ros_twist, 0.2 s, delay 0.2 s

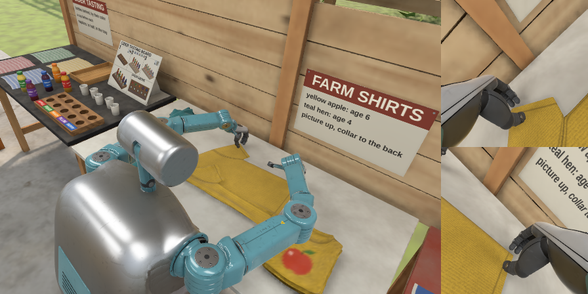R 754 -113 36, 7 1 -100, 99 10 7, 27, tips 15 27 124, 21 67 125, 4 70 125. L 791 227 36, 8 0 -100, -100 -4 -8, 22, tips 16 -30 124, 21 -66 125, 4 -69 125. Base. Camera -153 -516 906, 59 55 -60, 70 -71 4

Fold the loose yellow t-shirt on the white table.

right_twist: {linear: {x: 0.000, y: 0.003, z: -0.001}, angular: {x: 0.01, y: 0.02, z: 0.02}}
right_gripper: {position: 0.018}
right_thumb: {thumb_x: 0.000, thumb_y: -0.008, thumb_z: 0.004}
right_index: {index_x: 0.000, index_y: 0.000, index_z: 0.000}
right_middle: {middle_x: -0.001, middle_y: -0.006, middle_z: 0.002}
left_twist: {linear: {x: -0.002, y: 0.002, z: -0.001}, angular: {x: 0.00, y: 0.02, z: -0.01}}
left_gripper: {position: 0.026}
left_thumb: {thumb_x: -0.005, thumb_y: 0.019, thumb_z: 0.006}
left_index: {index_x: 0.000, index_y: -0.010, index_z: 0.005}
left_middle: {middle_x: 0.000, middle_y: 0.000, middle_z: 0.000}
cmd_vel: {linear: {x: 0.000, y: 0.000}, angular: {z: 0.00}}
